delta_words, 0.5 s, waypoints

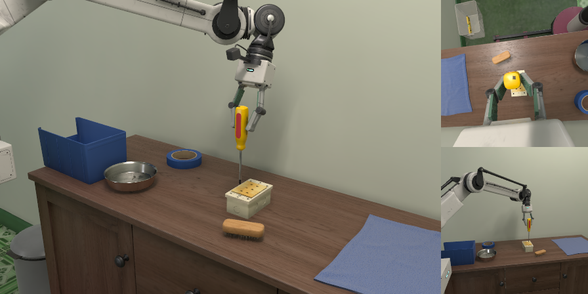R 56 343 1053, -22 91 -34, -83 0 55, 28. Base. Camera 576, 0 35 94, 100 -1 0

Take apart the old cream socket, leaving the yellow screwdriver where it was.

R right 1 down 24 close 28
